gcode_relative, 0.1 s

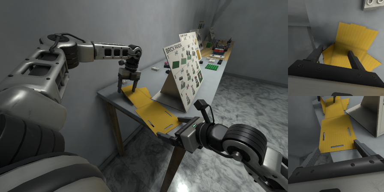R 373 126 18, 21 79 -58, 97 -25 0, 110. L 443 440 28, -28 9 -96, 91 -30 -30, 79. Base. Head 38 36. Camera 108 53 345, 64 50 -58, 61 -79 0

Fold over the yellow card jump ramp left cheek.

T2 G91 G1 X1.1 Y-0.4 Z0.5 A0.6 B1.4 C0.0 S75.7
